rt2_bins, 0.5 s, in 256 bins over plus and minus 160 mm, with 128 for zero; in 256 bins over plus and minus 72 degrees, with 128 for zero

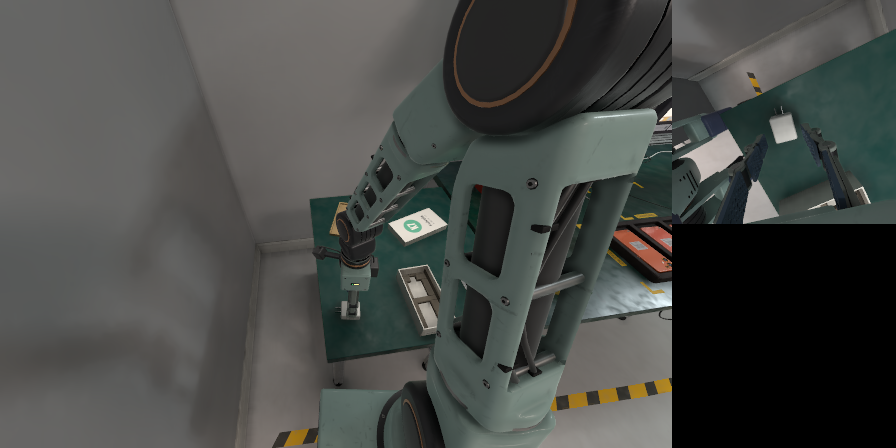R 322 102 78, 0 1 -100, 100 -1 0, 60. Base. Camera 1 137 690, 70 1 -72, 2 -100 0

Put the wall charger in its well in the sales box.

0 127 129 120 128 128 129 144 128 128 128
